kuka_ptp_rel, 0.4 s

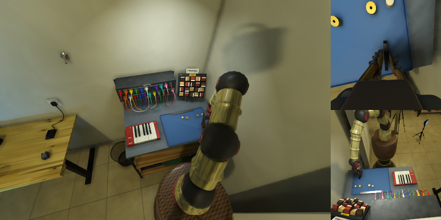R joints 56 29 35 87 0 29 -24, 345 -475 43, 0 0 -100, -54 -84 0, 20. Torso joints 276. Base. Camera 40 142 964, 54 -35 -77, -55 -84 0

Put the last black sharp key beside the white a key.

PTP_REL {A1 -0.02, A2 0.10, A3 0.01, A4 -0.04, A5 -0.04, A6 0.03, A7 0.04}
GRIP(7.7)
